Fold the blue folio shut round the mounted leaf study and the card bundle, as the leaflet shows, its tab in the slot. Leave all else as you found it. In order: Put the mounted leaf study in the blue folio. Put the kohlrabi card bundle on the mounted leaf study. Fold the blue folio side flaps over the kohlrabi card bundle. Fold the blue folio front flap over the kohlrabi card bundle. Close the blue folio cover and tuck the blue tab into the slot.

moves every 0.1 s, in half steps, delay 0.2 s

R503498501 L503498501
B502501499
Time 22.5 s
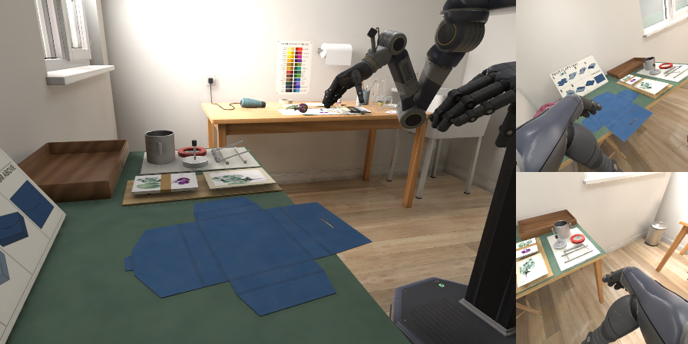C520 R571532513476581446419515557096t515488623i521606624m504606625r487607622l472604602e646547554 L584525373470590531595530504096t515512623i521394624m504394625r487393622l472396602e666544385

B507503498
R500500500 B515505496
B523508493
B530510491
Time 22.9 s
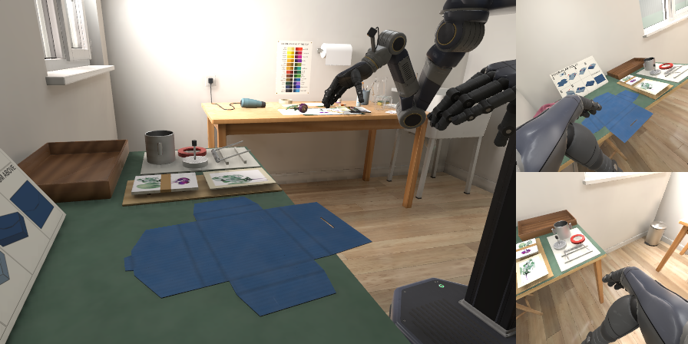C520 R570532512476581446420515558096t515488623i521606624m504606625r487607622l472604602e645547553 L582524373470590531595530503096t515512623i521394624m504394625r487393622l472396602e665544385

B536512489
B541514488
B546516486
L502500499 B551518484
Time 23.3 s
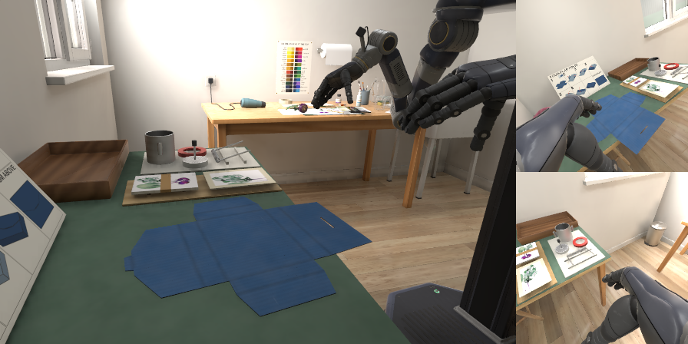C520 R559532506475581447421515560096t515488623i521606624m504606625r487607622l472604602e637547546 L567525366471590532595530500096t515512623i521394624m504394625r487393622l472396602e652543377

B555519483
B558520483
B560520482
B561520481
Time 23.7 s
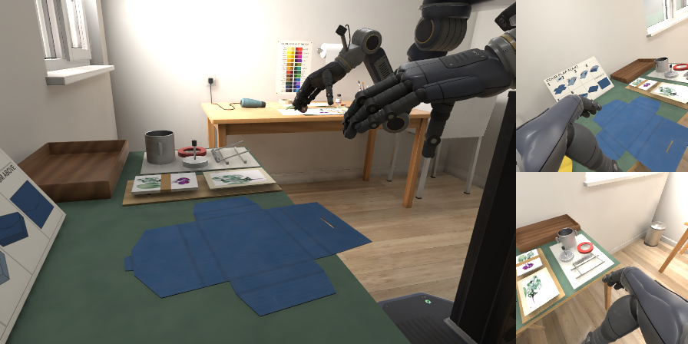C520 R542532497472581448424515564096t515488623i521606624m504606625r487607622l472604602e622547534 L543525357473590534595530496096t515512623i521394624m504394625r487393622l472396602e630543364

B561520482
B560521482
B558520482
B555519483
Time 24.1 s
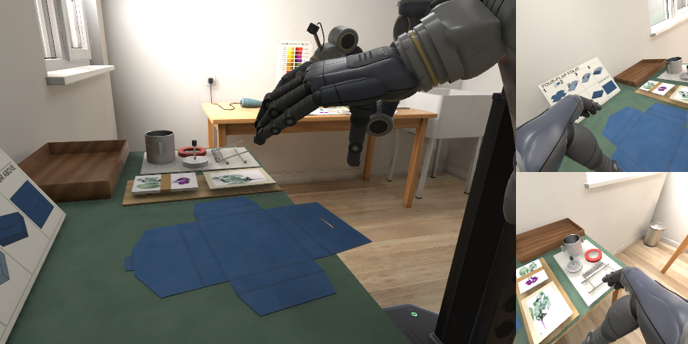C520 R521532488469581450428515568096t515488623i521606624m504606625r487607622l472604602e603547520 L514525348475590535595530490096t515512623i521394624m504394625r487393622l472396602e602544350

B552518485
B548516486
B543514487
B536513489
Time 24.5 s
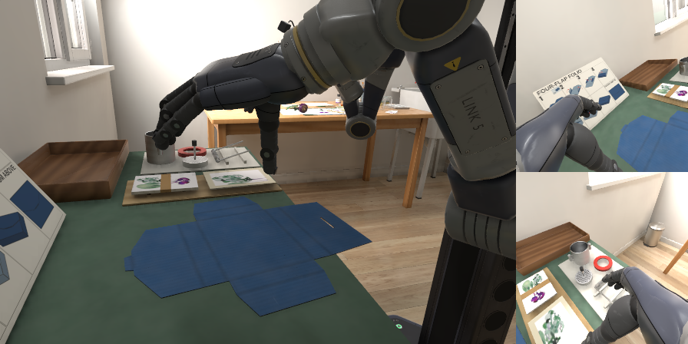C520 R502532480467581452432515572096t515488623i521606624m504606625r487607622l472604602e586547508 L488525340477590537594530486096t515512623i521394624m504394625r487393622l472396602e575544338

B530511491
B523508493
B516505495
B509503497
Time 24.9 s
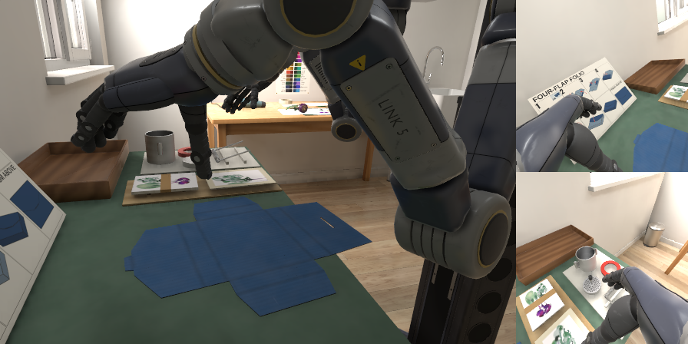C520 R490532476465581453434515574096t515488623i521606624m504606625r487607622l472604602e574547500 L472525337478590537594530483096t515512623i521394624m504394625r487393622l472396602e557544331

hold
hold
hold
hold
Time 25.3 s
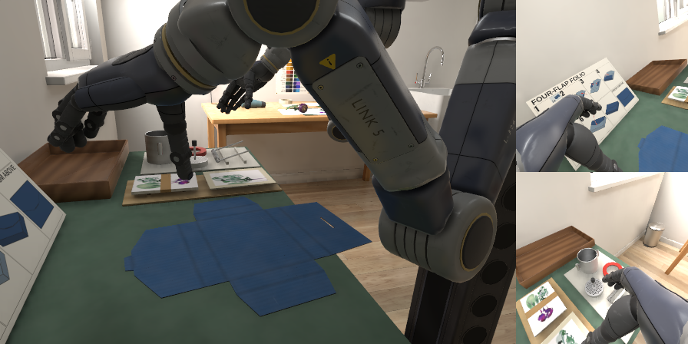C520 R487532475465581453435515574096t515488623i521606624m504606625r487607622l472604602e570547498 L468525336478590537594530482096t515512623i521394624m504394625r487393622l472396602e552544329

hold
hold
hold
hold
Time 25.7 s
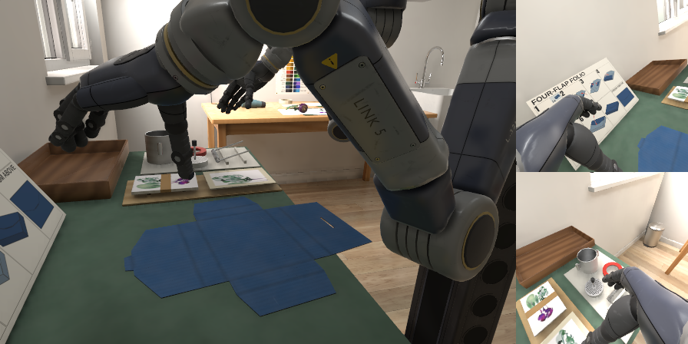C520 R487532475465581453435515574096t515488623i521606624m504606625r487607622l472604602e570547498 L468525336478590537594530482096t515512623i521394624m504394625r487393622l472396602e552544330

hold
Lt500503499i500496498m500499499
Lt499510495i500489494m500492496r500496498l500498499
Lt499517490i500483489m500488492r500492495l499493495
Lt501519487i500478485m500481487r500483489l499487490
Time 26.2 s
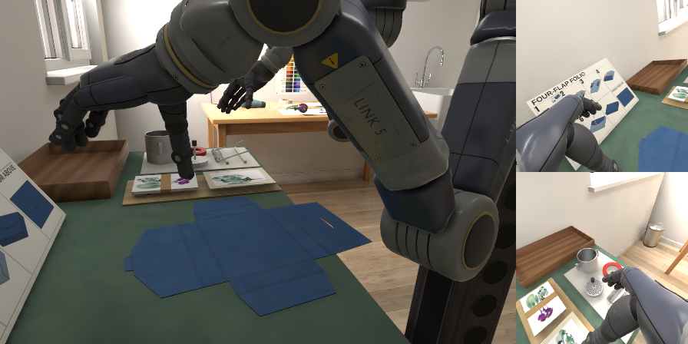C520 R487532475465581453435515574096t515488623i521606624m504606625r487607622l472604602e570547498 L468525336478590537594530482096t515512623i521394624m504394625r487393622l472396602e552544330

Lt502515488i500485487m500487489r500481486l499485487
Lt500508492m500490492l498486486
Lt501504496i500497496m500494495r500493494
Lt497501498r500497497
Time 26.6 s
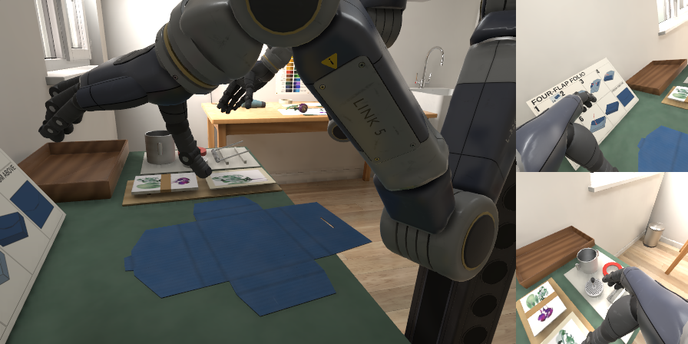C520 R487532475465581453435515574096t515488623i521606624m504606625r487607622l472604602e570547498 L468525336478590537594530482096t515531612i521375613m504378615r487381614l471387596e552544330

Lt500500499l499497496
Rt500497499i500504498m500501499
Rt500490495i500512494m500508496r500504498l500502499 Lt501500500
Rt500482489i500517489m500512492r500509495l499507495
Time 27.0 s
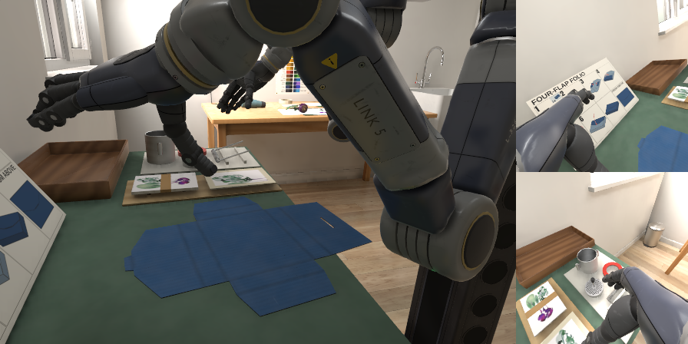C520 R487532475465581453435515574096t515488623i521606624m504606625r487607622l472604602e570547498 L468525336478590537594530482096t514536606i521370607m504370608r487370605l470378587e552544330

Rt501480486i500521484m500519486r500518488l499513490
Rt503486488i500514488m500513490r500519486l499515487
Rt501492493i500509492m500512491l498514486
Rt499497497r500507493
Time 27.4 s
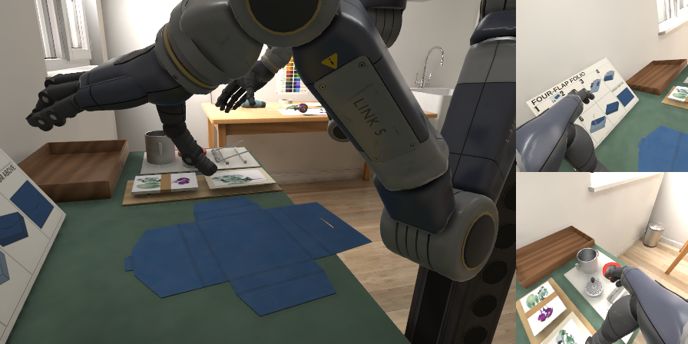C520 R487532475465581453435515574096t515471613i521621615m504619617r487616616l471610598e570547498 L468525336478590537594530482096t515536606i521370607m504370608r487369604l470377586e552544330

Rr500503497
Rl499503496
R502500499500498500500
R502504496503494498500
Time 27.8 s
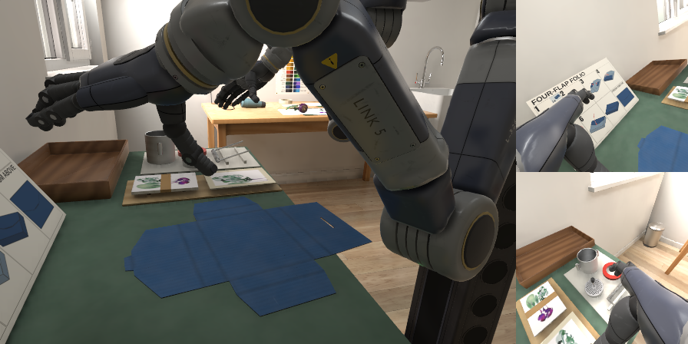C520 R487532475465581453435515574096t516464607i521630607m504630608r487630604l470622587e570547498 L468525336478590537594530482096t515536606i521370607m504370608r487369604l470377586e552544330

R502508492507488496500
R502512489510478493500e489498502
R503516483511470491500e488500500
R504520481512464490500e488498503
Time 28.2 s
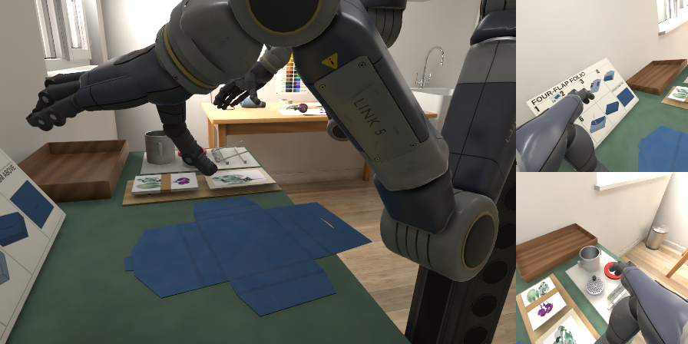C520 R487534474470584454430514570096t515464607i521630607m504631608r487631604l470623586e570547499 L468525336478590537594530482096t515536606i521370607m504370608r487369604l470377586e552544330

R505522478517458489500e484496505
R508524476518452488500e482496505
R510526475518444488500e480494506
R511526473520438490500e478494507
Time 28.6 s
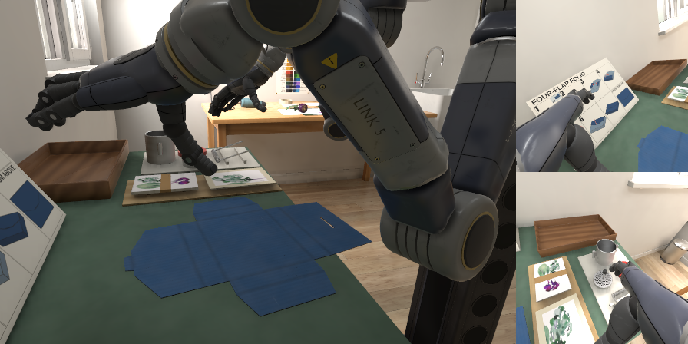C520 R489539470491590458413514548096t515464607i521630607m504631608r487631604l470623586e567546500 L468525336478590537594530482096t515536606i521370607m504370608r487369604l470377586e552544330

R511524473519432492500e476494506
R511524473517428493500e474494505
R512522475516424495500e473492503
R512518475513422498500e471492503
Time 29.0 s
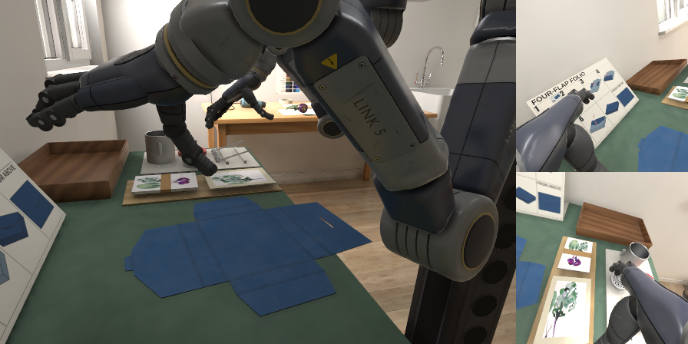C520 R492545464516595473402517504096t515464607i521630607m504631608r487631604l470623586e562545501 L468525336478590537594530482096t515536606i521370607m504370608r487369604l470377586e552544330

R511516476510420501500e471494503
R509514477507420503500e469492501
R507510478504420507500e471492500
R505508478501422509500e472492497
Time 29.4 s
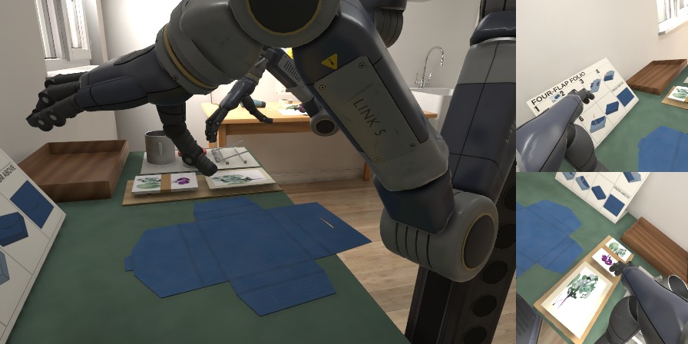C520 R494549460527596496417521449096t515464607i521630607m504631608r487631604l470623586e556544502 L468525336478590537594530482096t515536606i521370607m504370608r487369604l470377586e552544330

R503506479498426508500e472492497
R503504479495428510500e472494497
R501504480492432513500e475494495
R499502479490438514500e478494495
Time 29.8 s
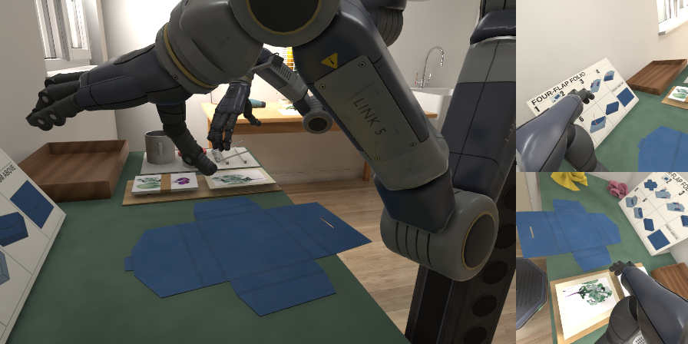C520 R494551456520597509452518414096t515464607i521630607m504631608r487631604l470623586e550542501 L468525336478590537594530482096t515536606i521370607m504370608r487369604l470377586e552543330

R499500479489446512500e478494495
R500498481490452511500e478494495
R499498484490458511500e482494495
R498498487489466509500e485496495
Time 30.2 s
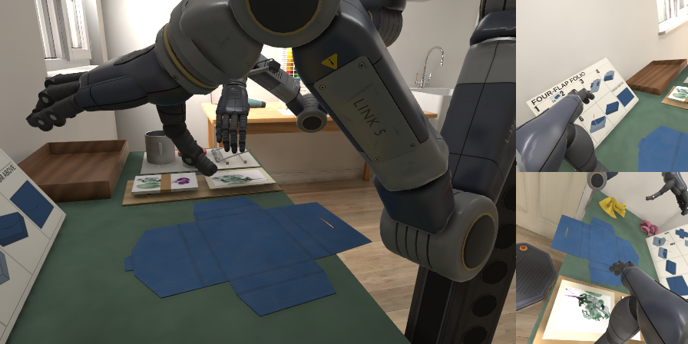C520 R493552451505600508501508400096t515464607i521630607m504631608r487631604l470623586e545541500 L468525336478590537594530482096t515536606i521370607m504370608r487369604l470377586e552544330

R500498488490472507500e488498496
R502498492493480504500
R501498494498488504500
hold
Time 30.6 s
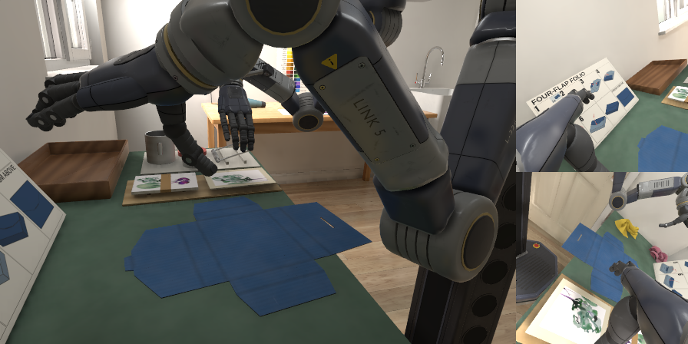C520 R492551447498600501526502403096t515464607i521630607m504631608r487631604l470623586e541540499 L468525336478590537594530482096t515536606i521370607m504370608r487369604l470377586e552544330

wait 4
R503498501
hold
hold
R503506501t500502501i500497502m500498502r500498502l501498502 L518518524494504499500t500499502i500502502m500501502r500501502l501502502
R503514501t500505505i500494505m500495505r500495505l501498503e509500506 L533538547491506497500t500496505i500505505m500505505r500505504l501503504
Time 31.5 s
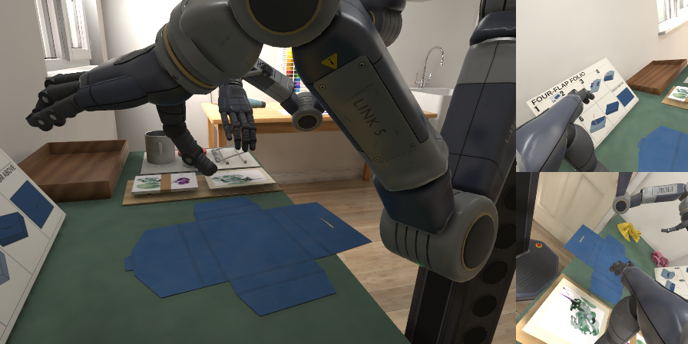C520 R492551447496600500529501404096t515464607i521630607m504631608r487631604l470623586e541539499 L468525336478590537594530482096t515536606i521370607m504370608r487369604l470377586e552544330

R504520502m500495505e510498512 L544550564487508494500r500505504
R503520501498500501500m500496503r500496503e511498510 L549554571486510493500t500496504i500505504m500505504r500505504
R503522501t500502501i500498501e510500508 L550558573486510493500t500497502i500502501m500501501
R502524499t500509505i500494503m500496501e510498508 L550558573485510495500t500488506i500507503m500504501
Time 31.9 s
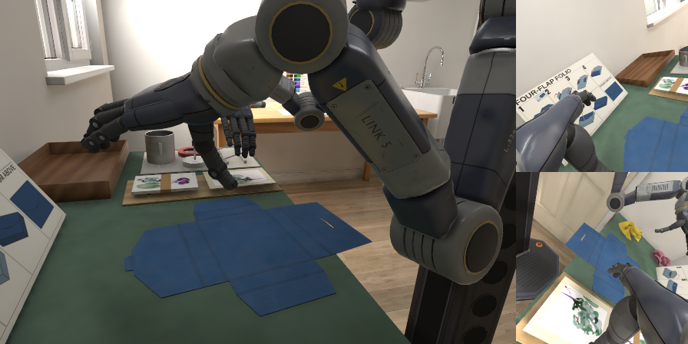C520 R493555447496600500529501404096t515468611i521624612m504626613r487626609l471620589e542540500 L476534347483594531593526475096t515532611i521375611m504374613r487374608l471380590e557548335

R502522499t500501500i500499500m500499500e508498509 L550558573484510494500t500498501i500501500m500501500
R503520501t500505503i500497502m500498501e507498507 L550558573484510494500t500492504i500505503m500504502
R503518501t500496498i500503499m500502500 L550558573486510493500t500506497i500497500m500499501
R502518499i500503499m500501500 L552560571486510493500t500498501i500499500m500501500
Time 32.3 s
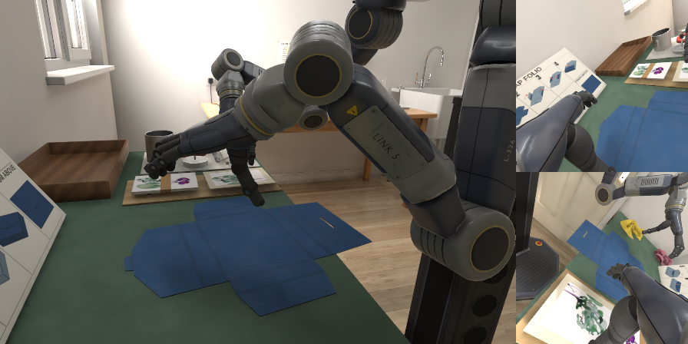C520 R493560447496600500529501404096t515473614i521621613m504623614r487625609l471620589e545539502 L487547362489597521592518466096t515526615i521379613m504377614r487376610l471380590e569554344

R502516499 L544566564484510494500t500505497i500497498m500498499
R502514499i500501499 L539574556484510494500i500499499
R500512500 L528578539487510494500m500499500
R502510499 L516574521488508496500
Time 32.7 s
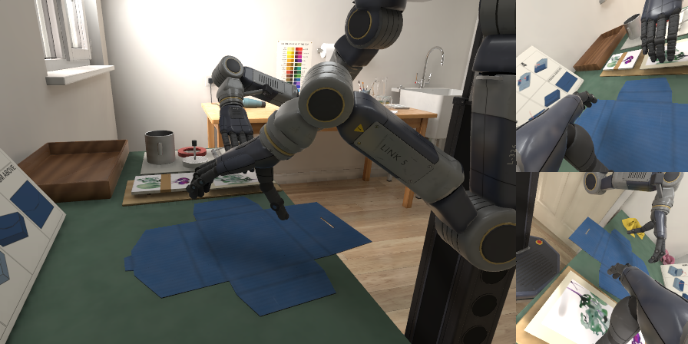C520 R493564447496600500529501404096t515470612i521624613m504624614r487625609l471620589e547540502 L497561377495599509590508457096t515527614i521378613m504377614r487376610l471380590e583557353

R502506499 L505558508491506497500
R502504499 L504540502493504497500
L503520501
hold
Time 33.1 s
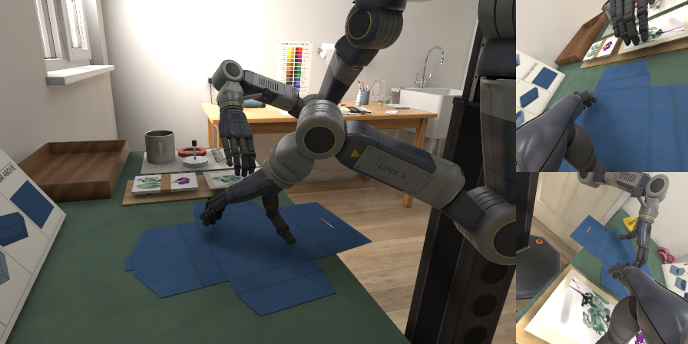C520 R493566447496600500529501404096t515470612i521624612m504624614r487625609l471620589e547541501 L500576381499600501588501452096t515529613i521377613m504377614r487376610l471380590e591557357

R503500501
hold
hold
hold
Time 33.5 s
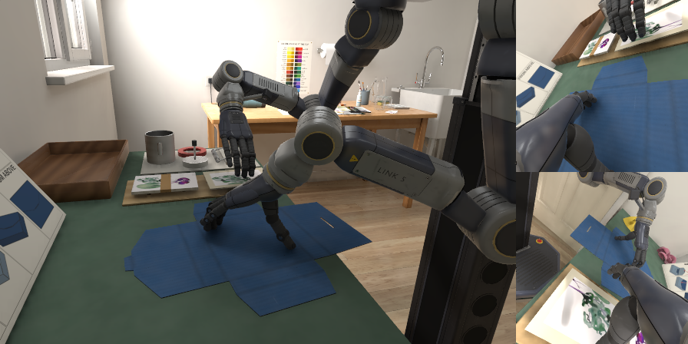C520 R493566447496600500529501404096t515470612i521624612m504624614r487625609l471620589e548541501 L500578381499600500587501452096t515529613i521377613m504377614r487376610l471380590e592557357

hold
L503498498
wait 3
L502500499
L502504499
L502508499
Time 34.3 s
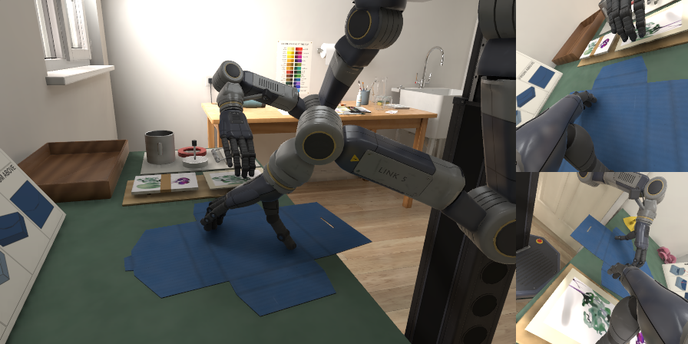C520 R493566447496600500529501404096t515470612i521624612m504624614r487625609l471620589e548541501 L500578381499600500587501452096t515529613i521377613m504377614r487376610l471380590e592557358

L502510499
L502510499t500501500
L502498499t500495503i500503502m500502501
Lt500489506i500506503m500503502
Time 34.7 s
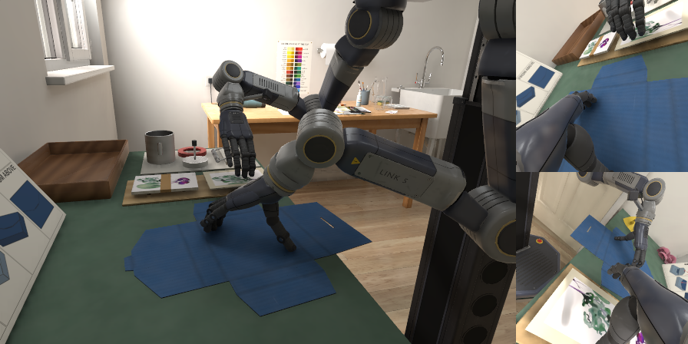C520 R493566447496600500529501404096t515470612i521624612m504624614r487625609l471620589e548541501 L500579381498600501587502452096t515530612i521377613m504377614r487376610l471380590e593557358

Lt500486507i500507504m500505502
Lt500488506i500506503
Lt500489505
Lt501490505
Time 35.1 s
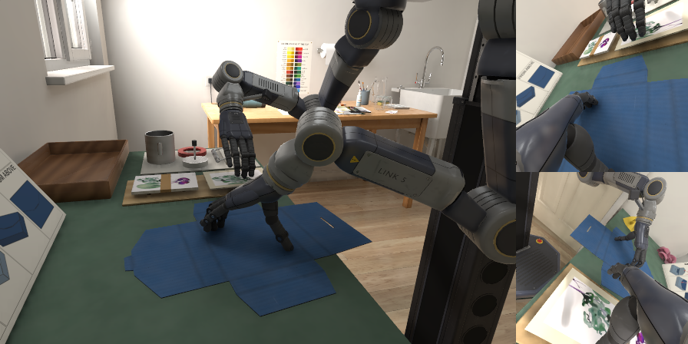C520 R493566447496600500529501404096t515470612i521624612m504624614r487625609l471620589e548541501 L500578381499600500588501452096t515524616i521383616m504379615r487376610l471380590e592557358

L500508500t500497502i500498499m500499500
L500514500t501500500i500496498m500498499
L500518493t500501499m500497499
L499516477t500501499i500496498
R499512498 L498514461500502500500t499501499
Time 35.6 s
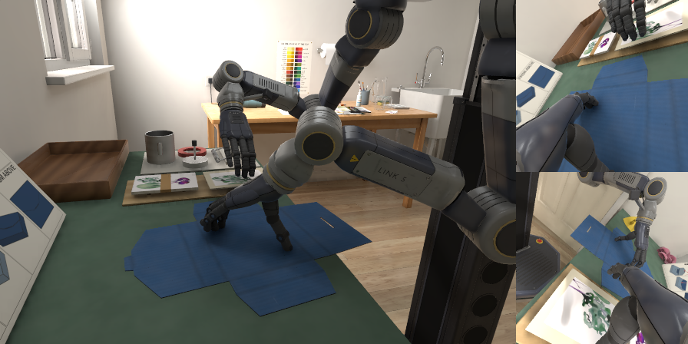C520 R493566447496600500529501404096t515470612i521624612m504624614r487625609l471620589e548541501 L500578381499600500588501452096t515524616i521383616m504380615r487376610l471380590e592557357

R496534501 L495514448t497502499i500498499m499500501
R496546501 L495512446
R499542498 L497512454t496501499
R503528493t500501501m500499500r500497503l501498502 L498510468t497501499i500499499m499501500l500499499
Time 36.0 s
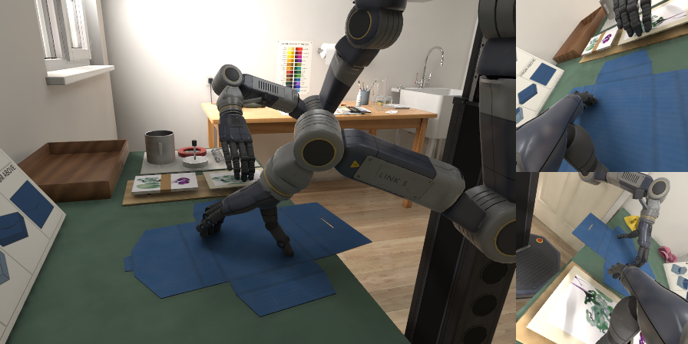C520 R492570448496600500529501404096t515470612i521624612m504624614r487625609l471620589e549542501 L499579375499600500587501451096t519527614i521379614m505375613r487376610l471380590e591557358

R504512488t500505503i500498501m500498501 L500504481t497504497i500496497m498498498r500497498l499497497
R506502484t500504503i500495504m500495504r500496504l501496504 L502494492t498507494i500493494m498495495r500494495l499495495
R506498484t500499499r500496503 L502482496t499506494i500493494m499494495r500494495l499496495
R505498490i500496503 L503480498t500505495m500496497r500496496
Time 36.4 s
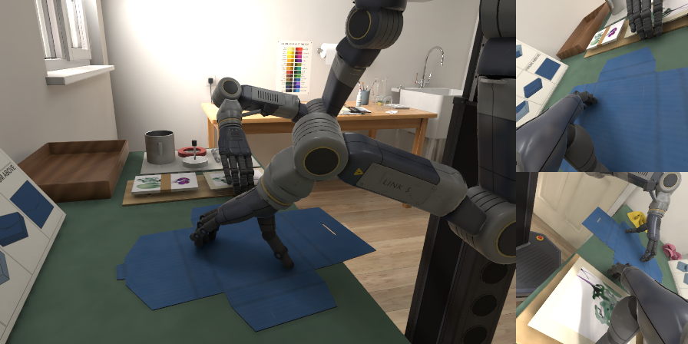C520 R492577447496600500529501404096t515471613i521623612m504623614r487623611l471619590e550544499 L498579369499600500587501451096t516530612i521377613m505375613r487375610l470379589e590557357

Rt500501500i500500499m500500499l500499501 L503488501t500502498
Rt500507504i500498501m500499500 L503496501
Rt500502501i500499501m500499501
Rt500506504i500491507m500491507r500491505l500492506
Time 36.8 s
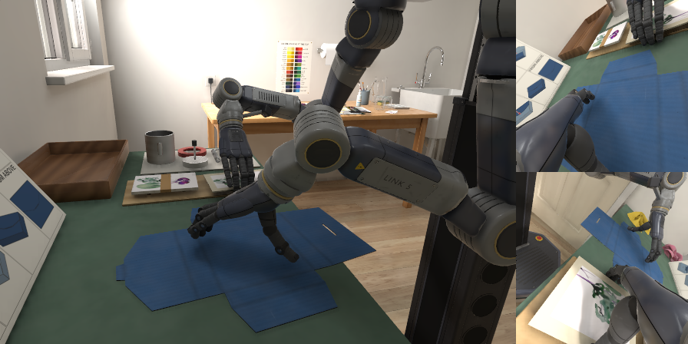C520 R493577445496600500529501404096t515471613i521618616m504619617r488619614l472616593e551545498 L498576368499600500587501451096t515536606i521371607m504370608r487369605l470377585e589557357

Rt500510506i500490507m500489507r500487507l500489509
Ri500487507m500488506r500488506l500489508
Rt500503501i500498500m500486503r500495502l500490506
Rt500498498m500487502r500503499l501491505
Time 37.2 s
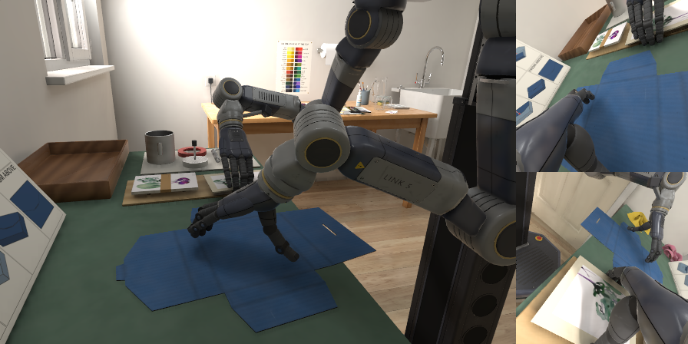C520 R493577444496600500529501404096t515476617i521614620m504614622r488612619l472609599e551545498 L498576368499600500587501451096t515536606i521371607m504370608r487369604l470376585e589557357

Rm500488502
hold
Rt500508503i500497501m500503499r500498501l500506497
Rt500514506i500495503m500502500
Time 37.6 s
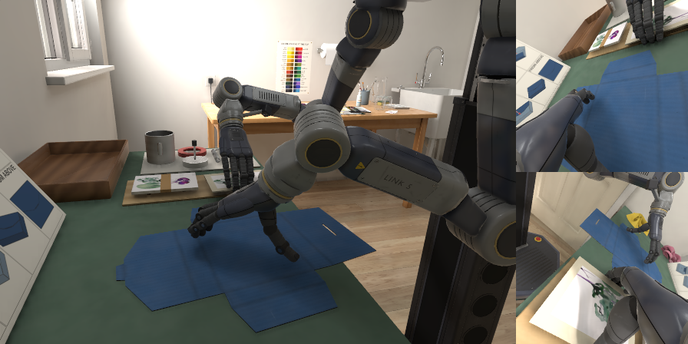C520 R493576444496600499529500404096t515474616i521612620m504607624r487612619l472598606e551545498 L498576368499600500587501451096t515536606i521371607m504370608r487369604l470376585e589557357

Rt500516506i500493503m501500500r500496501
Rt500512504i500490503m500496501r500496501
Rt500509503i500488504m500494501
hold
